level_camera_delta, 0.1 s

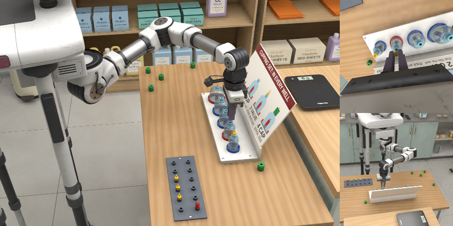R 200 874 1115, 0 100 0, -10 0 100, 11. Base. Camera 991, -1 61 79, 100 2 0

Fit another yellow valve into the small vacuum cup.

R499511500500500500489
